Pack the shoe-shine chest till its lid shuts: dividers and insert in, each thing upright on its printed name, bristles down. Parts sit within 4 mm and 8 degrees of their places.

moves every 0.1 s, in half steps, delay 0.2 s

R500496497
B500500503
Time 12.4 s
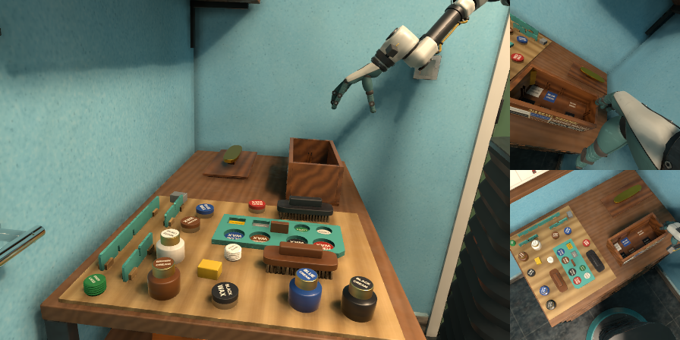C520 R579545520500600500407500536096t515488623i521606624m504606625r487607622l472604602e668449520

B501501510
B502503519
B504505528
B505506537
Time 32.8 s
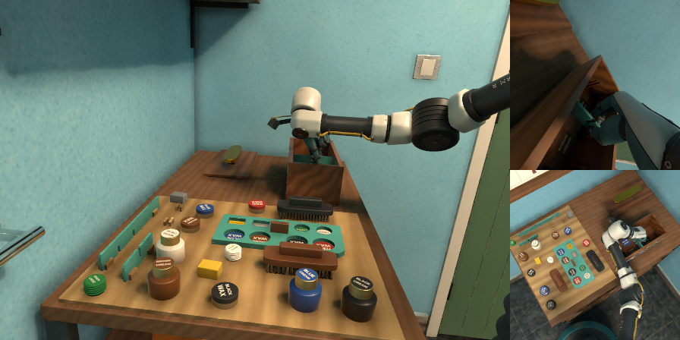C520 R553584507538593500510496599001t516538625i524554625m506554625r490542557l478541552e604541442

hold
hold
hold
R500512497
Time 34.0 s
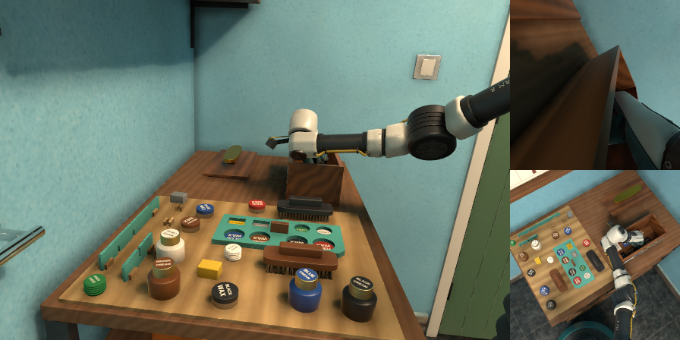C520 R553598507538593500511495599001t516538625i524554625m506554625r490542557l478541552e599545436

hold
hold
R503498497
hold
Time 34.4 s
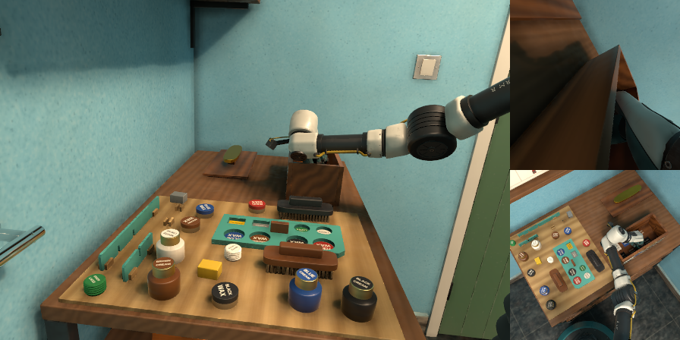C520 R553598507538593501511495599001t516538625i524554625m506554625r490542557l478541552e599545436

hold
Rt500504498i499498499m500499499
Rt499500500i500499500m500499500
Rt500498500i500502500m500502500
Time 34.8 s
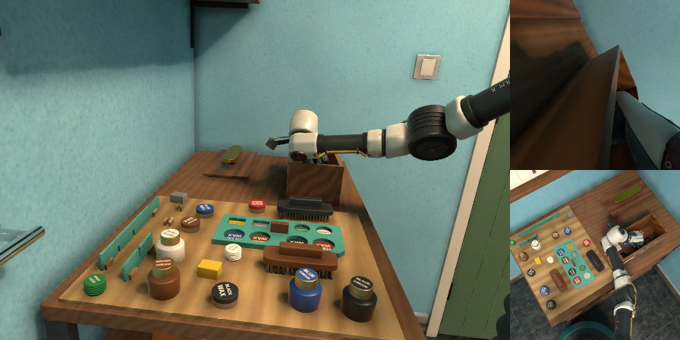C520 R553598507538593501511495599001t516538625i524554625m506554625r490542557l478541552e599545436

Rt500496500i500504500m500504500
Rt500493500i501508500m500508500r500500502l500500501
Ri500507500l500498503
Rt500497500r500497504l500499503
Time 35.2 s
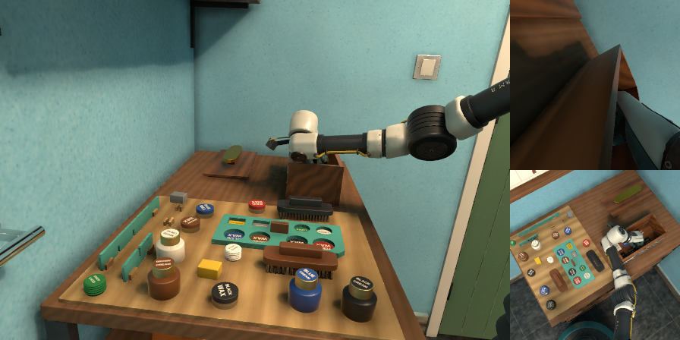C520 R553599507538593501511495599007t515535625i524557625m506557625r490542557l478541552e599545436

Ri499501500r500497504l501497504
R503484497r500498504l501499503
R503466497l501499503
R502444499r500500502
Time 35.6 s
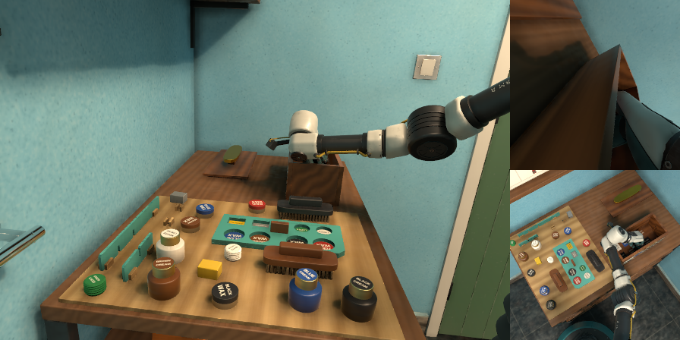C520 R553598507538593501511495599017t515531625i524562625m506563625r490539562l478539557e599545436

R503428497t500501500
R503418497r500501501
R503416497r500501501l500501501
R497418497499496498500r500501501
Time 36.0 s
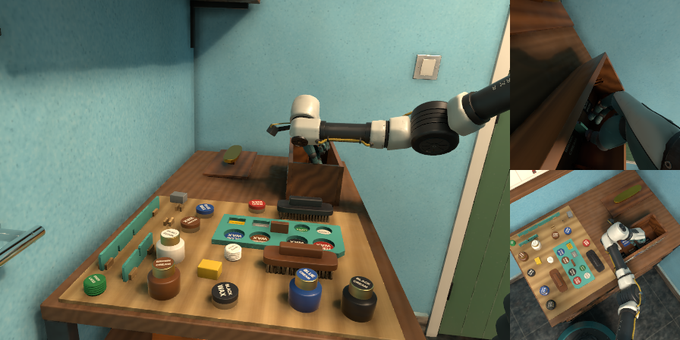C520 R553586507537593501511494599016t515531625i524562625m506563625r490539565l479538559e602543440

R489424496499488498500
R482436497498482501500
R479452496498476501500
R481470495498478501500
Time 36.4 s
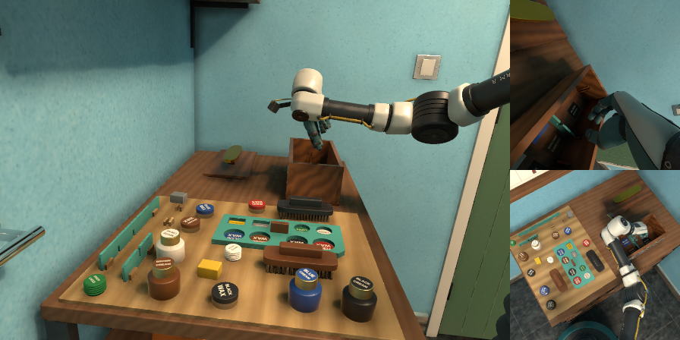C520 R551570507538593503505495600016t515531625i524562625m506563625r490540566l479539560e605538445

R486480496500484500500
R492486496500490500500
hold
R500496497
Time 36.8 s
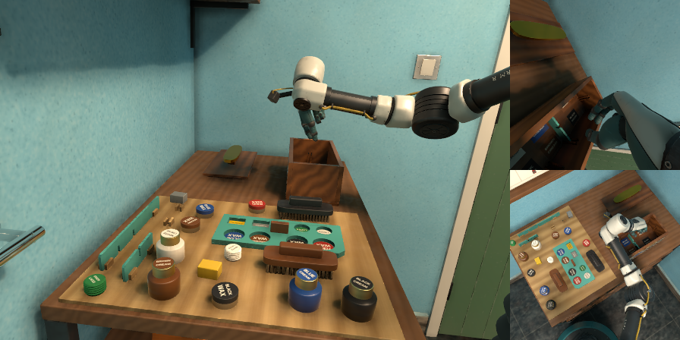C520 R547564507537593507491496599016t515531625i524562625m506563625r490540566l479539560e606535447

hold
hold
B500500503
B500500511
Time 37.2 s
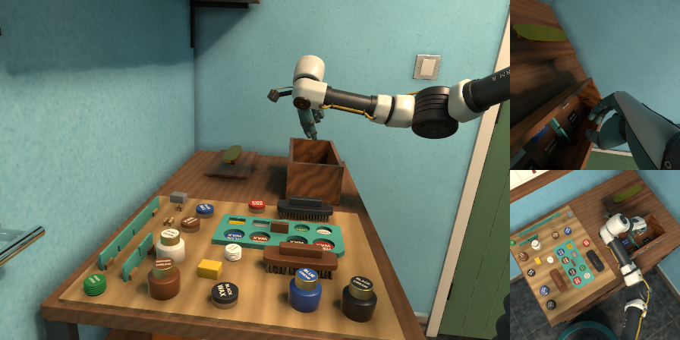C520 R547564507537593508490496599016t515531625i524562625m506563625r490540566l479539560e606535447

B500500523
B500500536
B500500547
B500501556
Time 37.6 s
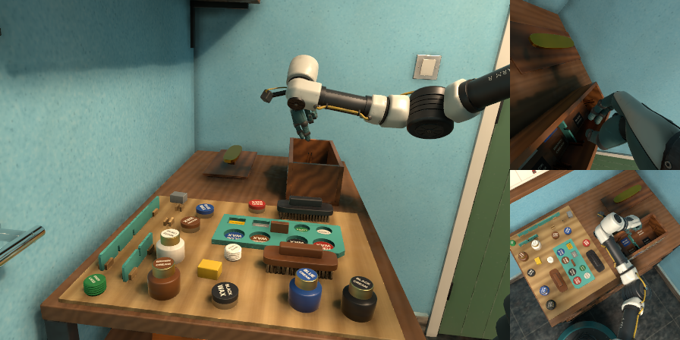C520 R539564502536593509485496599016t515531625i524562625m506563625r490540566l479539560e602535446

B499501565
B499500571
B500500574
B500501575
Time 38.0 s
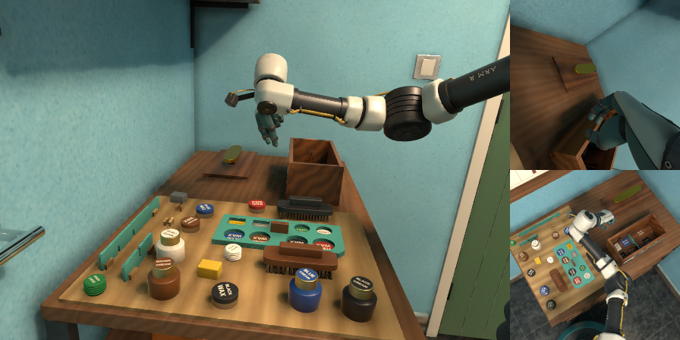C520 R511564480534593516468496595016t515531625i524562625m506563625r490540566l479539560e585535437

B499501576
B499500573
B500500567
B500500560
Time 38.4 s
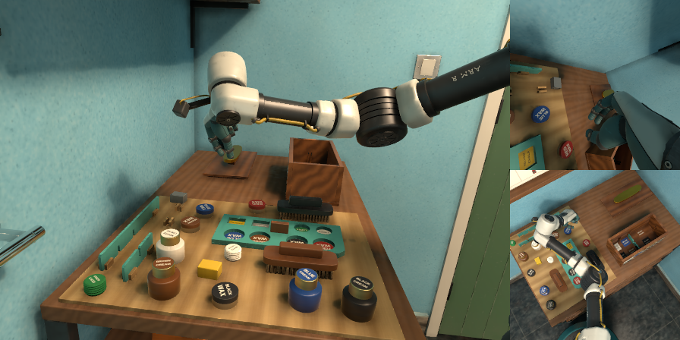C520 R483564446530593523447496585016t515531625i524562625m506563625r490540566l479539560e564535421

B500500551
R503496500 B500500542
B500501529
B500501517
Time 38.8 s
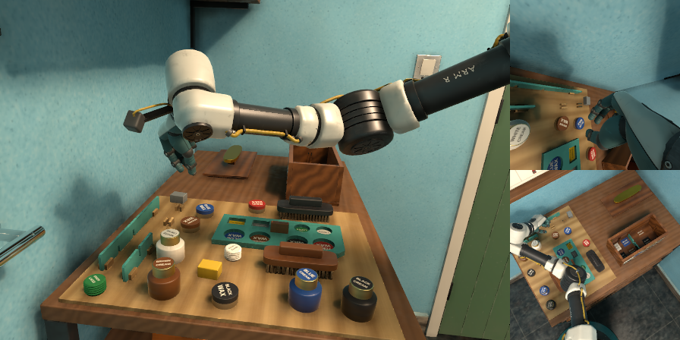C520 R466564416525593528433496574016t515531625i524562625m506563625r490540566l479539560e550535404

hold
hold
hold
hold
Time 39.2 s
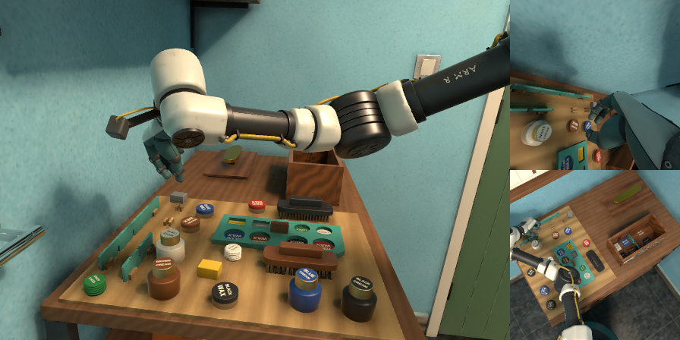C520 R463564408524593529430496571016t515531625i524562625m506563625r490540566l479539560e546535398

hold
hold
R499502496500494500500
R494508489500486500500
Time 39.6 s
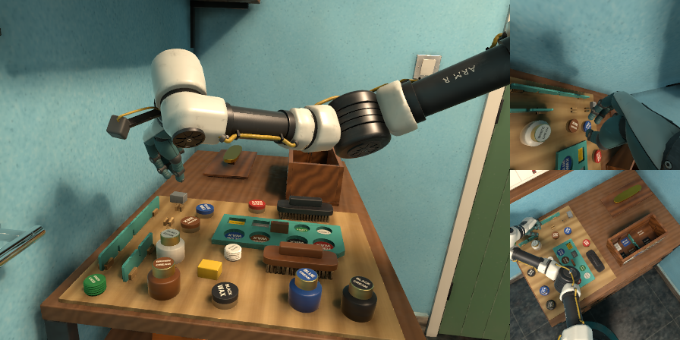C520 R463564408524593529430496571016t515531625i524562625m506563625r490540566l479539560e546535399

R488514482499478498500
R482520478497470500500
R481524477497466500500
R481522477499466498500
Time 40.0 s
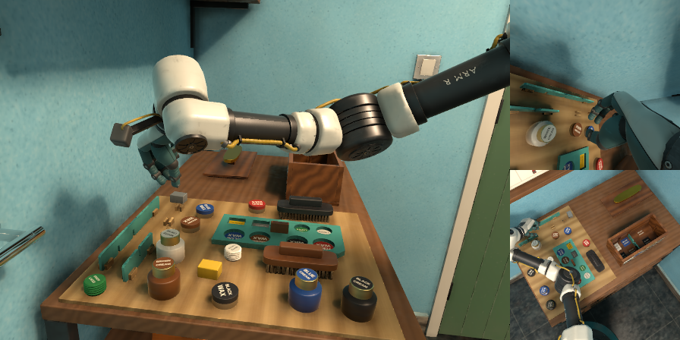C520 R461567406521593531422497562016t515531625i524562625m506563625r490540566l479539560e547536398

R477522475499466498500
R477524475498466501500
R480524475498466501500
R481526477499466498500
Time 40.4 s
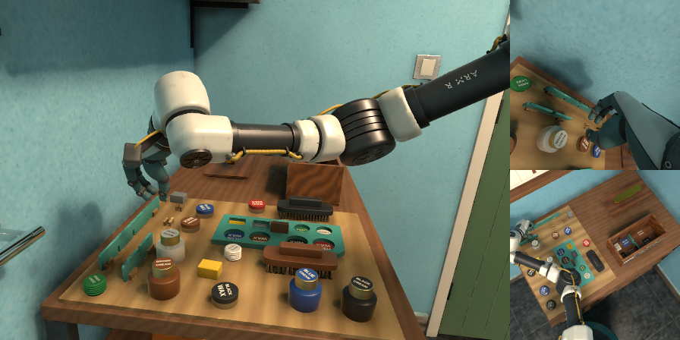C520 R455573401514593534408499540016t515531625i524562625m506563625r490540566l479539560e548538398

R484532480499470498500
R487536485497478500500
R495534491498488501500
R499526496
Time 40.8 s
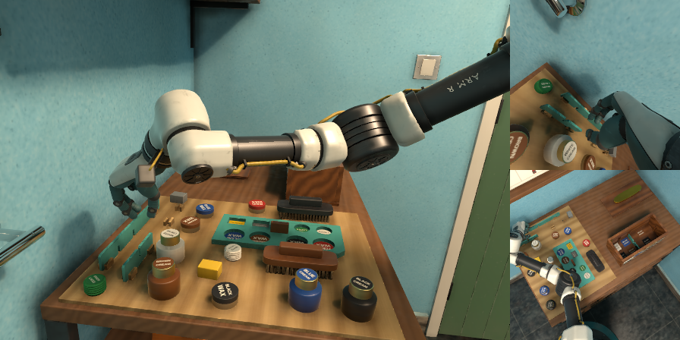C520 R450580396506593536402500517016t515531625i524562625m506563625r490540566l479539560e549540397

R502514499500498500500
hold
hold
hold
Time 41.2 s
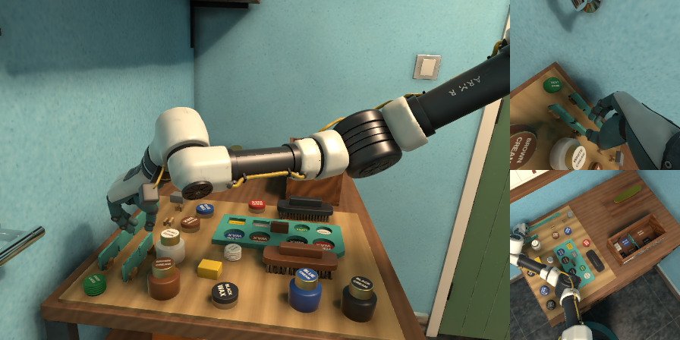C520 R449586396505593536401500514016t515531625i524562625m506563625r490540566l479539560e550543395

hold
hold
hold
R503496497
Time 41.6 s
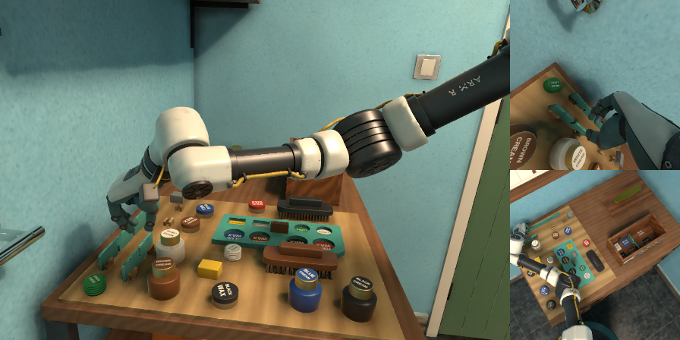C520 R449586396505593536401500514016t515531625i524562625m506563625r490540566l479539560e550543395

hold
hold
hold
R503508500501500502500
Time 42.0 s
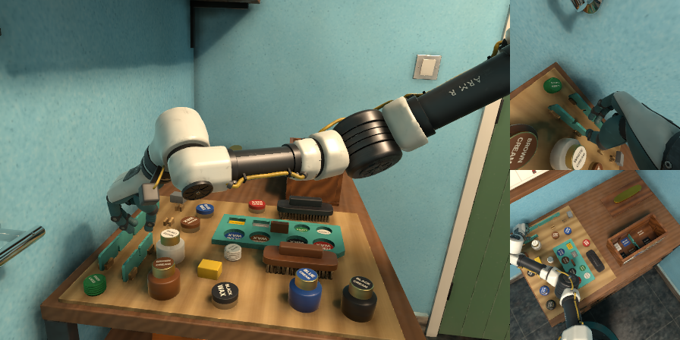C520 R449586395505593536401500514016t515531625i524562625m506563625r490540566l479539560e550543395

R503522500
R504534502
R503536500
R504530499
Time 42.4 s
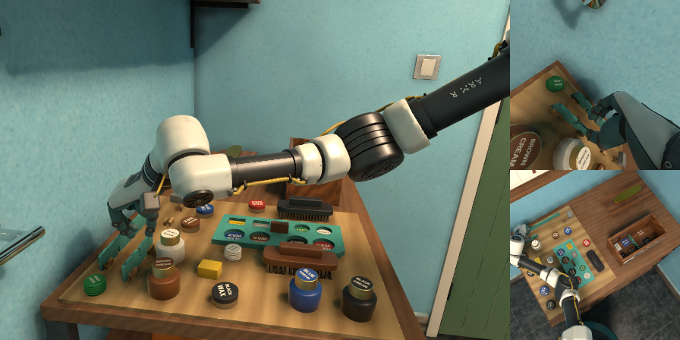C520 R449590396505593536401500514016t515531625i524562625m506563625r490540566l479539560e550544393

R504518499
R504508499
hold
R503496500
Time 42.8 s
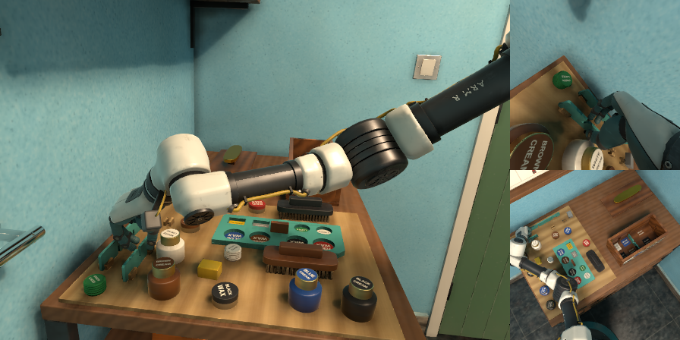C520 R450596396505593536401500514016t515531625i524562625m506563625r490540566l479539560e551546391

hold
Rt500506500i500495500m501495500
hold
Rt500506500i500495500m500494500
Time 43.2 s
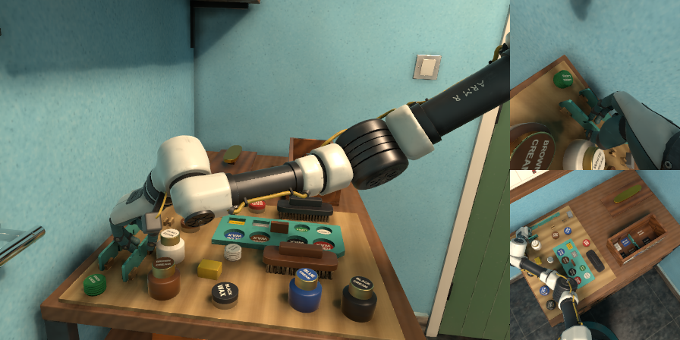C520 R450596396505593536401500514016t515532625i524562625m506563626r490540566l479539560e551546390

Rt500506500i500495500m500494500
Rt500505500i500495500m500494500
Rt500501500i500494500m500499500
Rt500506498i499498499m499498498
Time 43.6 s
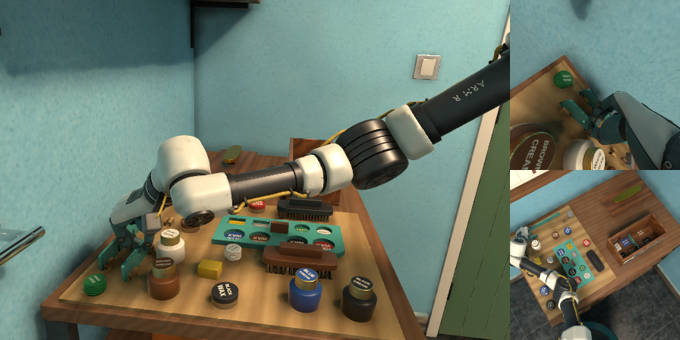C520 R450596396505593536401500514002t515538625i524556626m507556626r490540566l479539560e551546390

Rt501511496i499497498m499496497r500500497l500500497
R503494500l501500497
R502478499r500500497
R503460500r500500497l501501498
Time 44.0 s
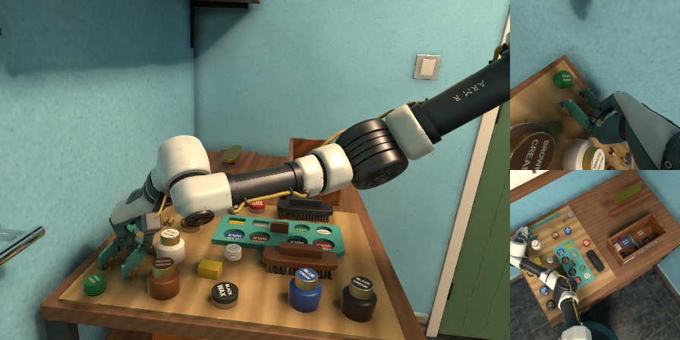C520 R450596396505593536401500514001t515539625i524555626m506555625r490540564l478539558e551546390

R509440505501510502500l500500498
R516428510501520502500r500500497l500500498
R521424514498526501500i498495498r500500497l500500498
R525428515498530501500
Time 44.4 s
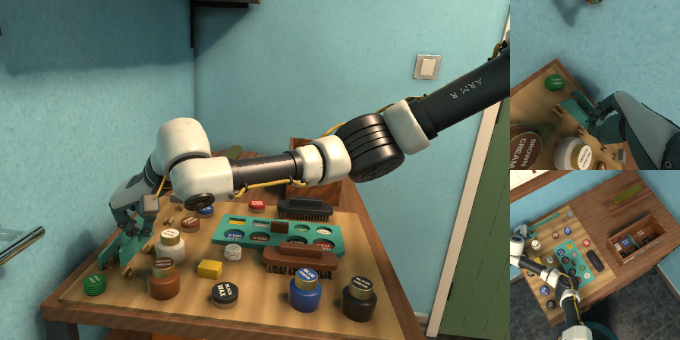C520 R450587396506593536402499519001t515540625i524555626m506555625r490540561l479540555e551544394

R524430517500532500500r500501498l500501498
R523432515500532500500
R521438514500528500500
R519448510502524499500r499502499
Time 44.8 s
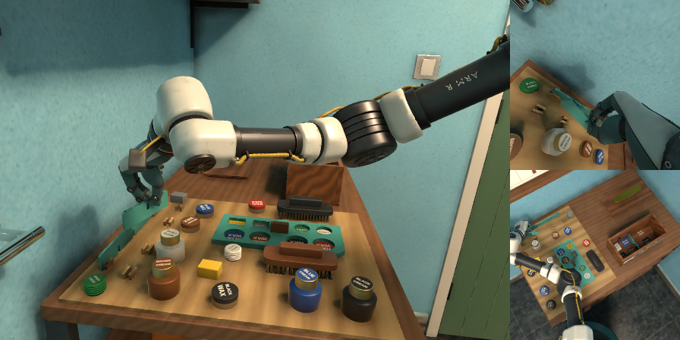C520 R455572400512593534408498540001t515539625i523555625m506555625r490541558l478541553e549539398

R515462509502518499500
R511474504500512500500
hold
hold
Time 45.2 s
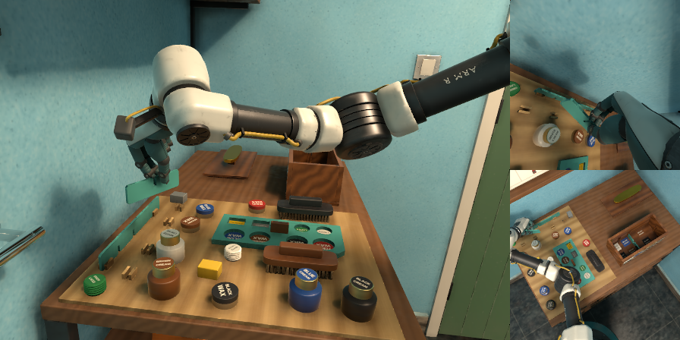C520 R459563402517593532416498554001t515539625i523555625m506555625r490542557l478541552e547536399

R503496500
hold
hold
B501501494
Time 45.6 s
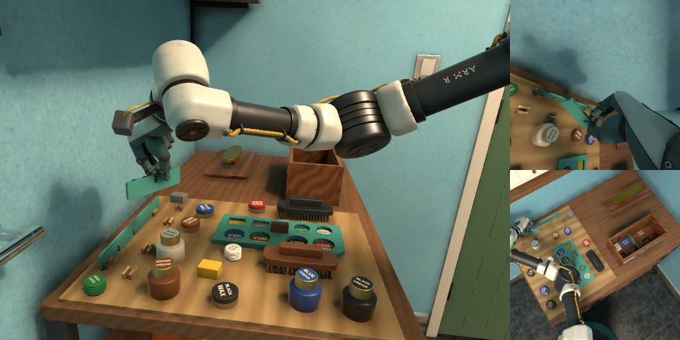C520 R459562402518593531416498555001t515539625i523555625m506555625r490543557l478541552e546535399

B501502482
B502503470
B504505458
Rt500508498m500496499 B505506448
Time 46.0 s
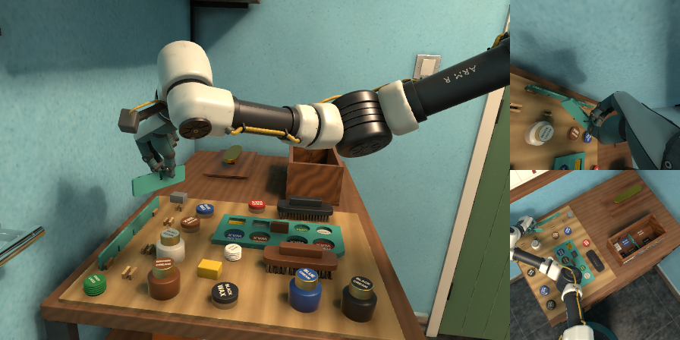C520 R461562408519593531418498558001t515539625i523555625m506555625r490543557l478541552e548535400

B505507439
B506508433
B507508427
B507508425
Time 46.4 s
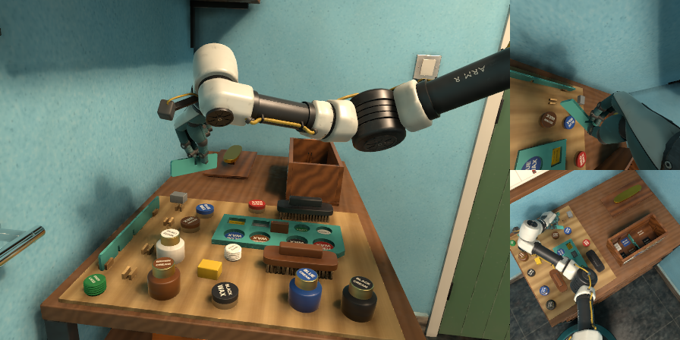C520 R476562434524593527429498571001t515539625i523555625m506555626r490543557l478541552e559535411

B506508424
B506508426
B506508430
B506508436
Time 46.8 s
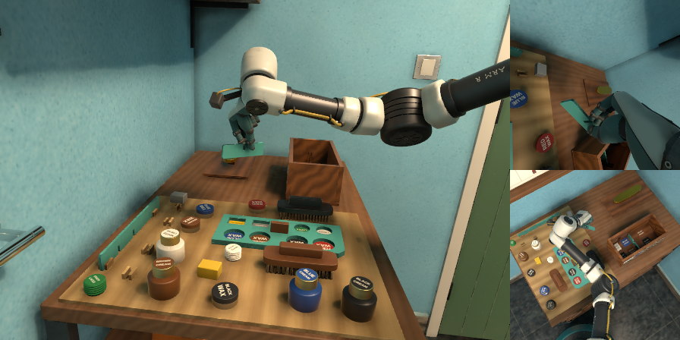C520 R503562465529593521447498585001t515539625i523555625m506555626r490543557l478541552e578535424

B505506443
B504505453
B503504464
B502503475
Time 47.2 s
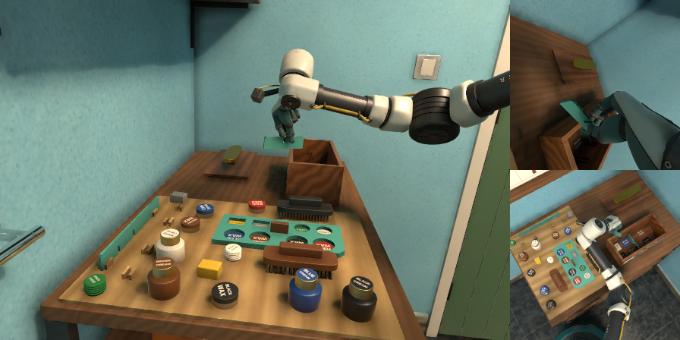C520 R529562486533593515464498593001t515539625i523555625m506555626r490543557l478541552e597535432

B501501488
hold
hold
R509496498500508500500 B500500500
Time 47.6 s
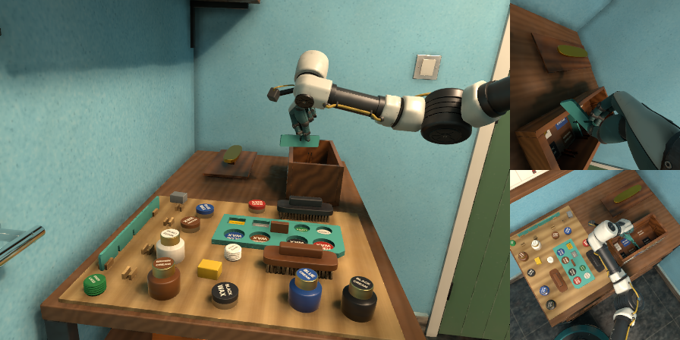C520 R539562492534593513470498595001t515539625i523555625m506555626r490543557l478541552e604535434

R516496497500516500500
R524496498502524499500t500509497i500496499m500496498
R530496499502530499500
R534498498502536499500
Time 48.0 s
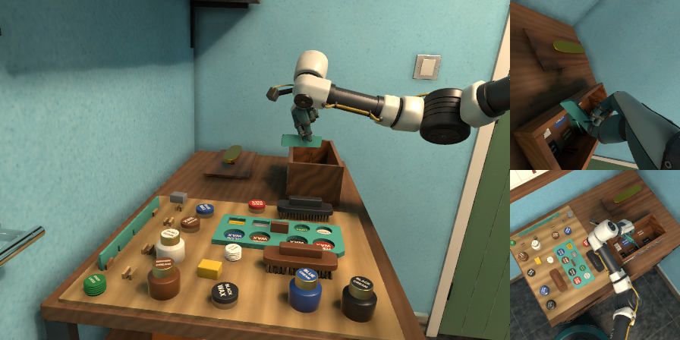C520 R541562492534593510478498597001t515539625i523555625m506555626r490543557l478541552e604535434

R534498498500536500500
R533502499500532500500
R528508500502526499500
R519518498502518499500
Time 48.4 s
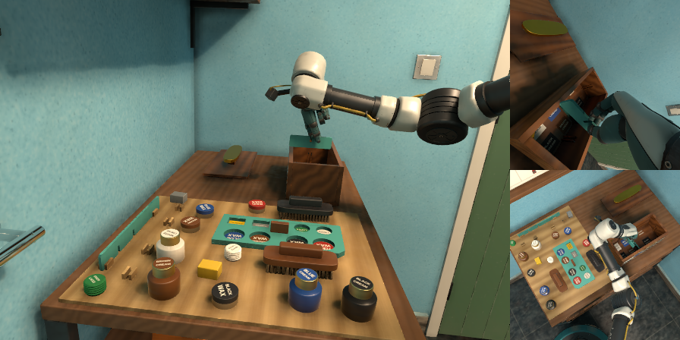C520 R548563492536593501503497600001t515539625i524555626m507556626r490543557l478541552e602535433

R510522497
R504514499500502500500
R503504497
hold
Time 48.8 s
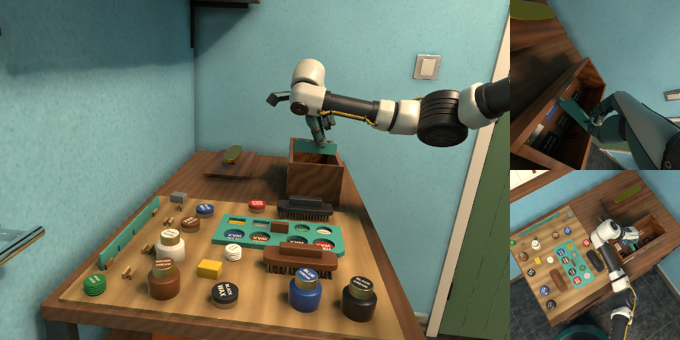C520 R551567492537593498514496599001t515539625i524555626m507556626r490543557l478541552e602536432

hold
R501496494504498499500
R500498490509496498500
R501508492507496496500
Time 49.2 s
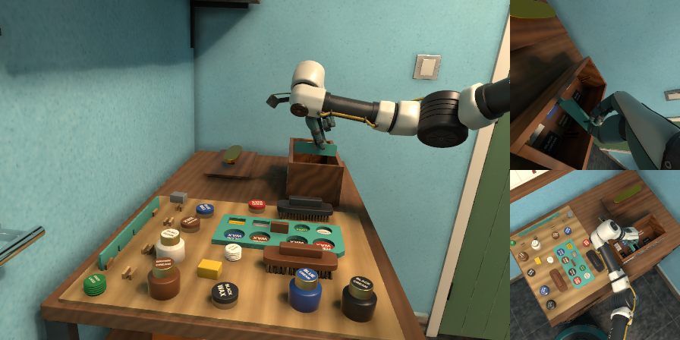C520 R551568492537593498514496599001t515539625i524555626m507556626r490543557l478541552e602536432

R502522496504496499500t501509497
R502538499
R503548497500500500500
R502544496
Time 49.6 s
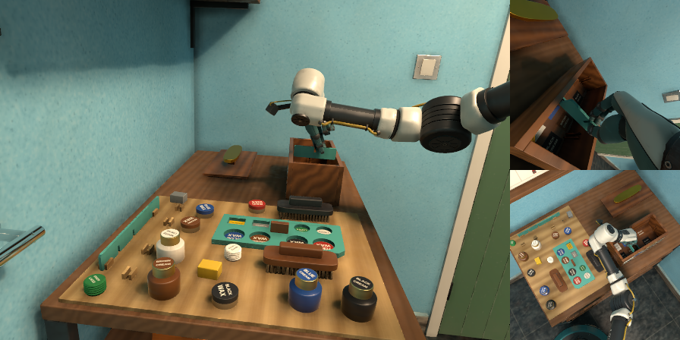C520 R551571491538593504511492599001t515540625i524555626m507556626r490543557l478541552e603539430

R500534497
R502526499
R503520497
R502510496
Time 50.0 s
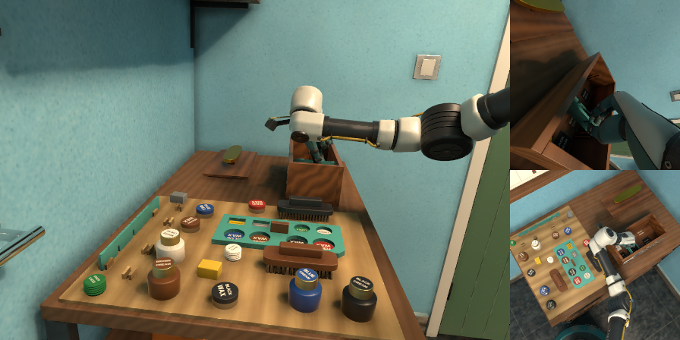C520 R551581491538592503511492599001t515540625i524555626m507555626r490543557l478541552e602542427

hold
hold
hold
R504512499
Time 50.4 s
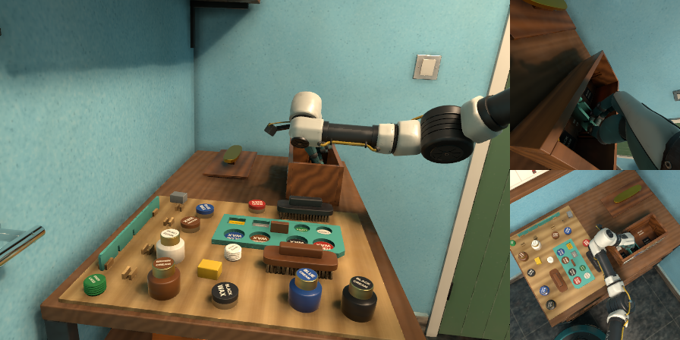C520 R551584491538592503511492599001t515540625i524555626m507555626r490543557l478541552e602543426

R504530499503500500500
R504542499
R502542499
R500534497
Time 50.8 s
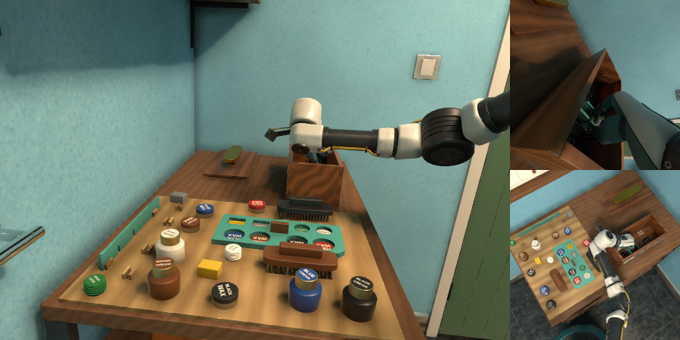C520 R551588491538592504511491599001t515540625i524555626m507556626r490543557l478541552e602544425

R500524497
R502512499
hold
hold
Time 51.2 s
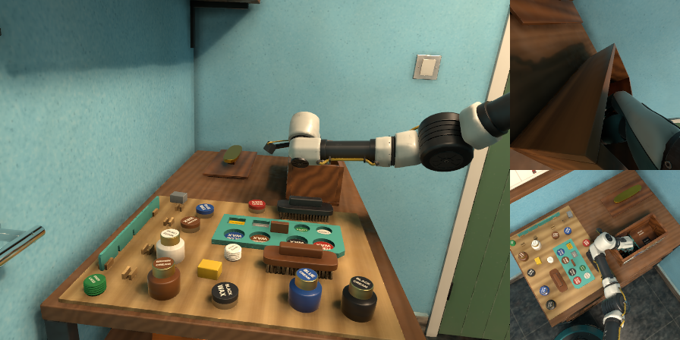C520 R551596491538592504511491599001t515540625i524555626m507556626r490543557l478541552e600546422

R503498497t501506498i499497499m500497499
Rt500502500i500499500m500499500
Rt500499500i500501500m500501500
Rt500497500i500503500m500503500
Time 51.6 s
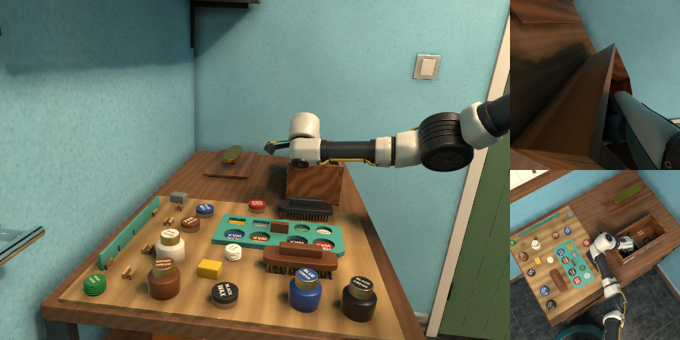C520 R551596491538592505511491599001t515539625i524555626m507556626r490543557l478541552e599546422

Rt500495500i500505500m500505500
Rt500488499i500512499m500512499r500500503l500499502
Rt500490499i500509499m500508499r500500504l501498503
Rt500494500r500498506l501499505
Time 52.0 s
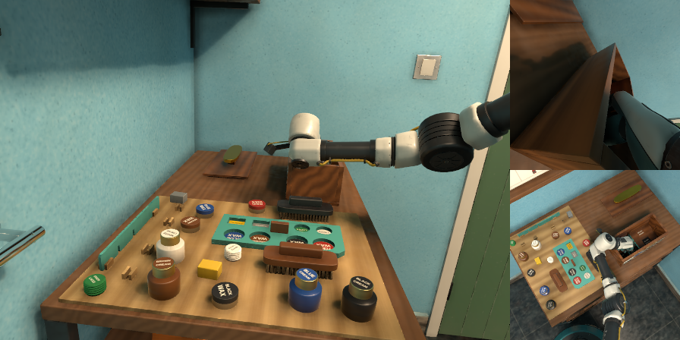C520 R551596491538592504511491599010t515535625i524559626m507560626r490543557l478541552e599546422

Ri500501500r500499503
Rr500500502l500500503
R503492497r500500502
R502476499l500500502
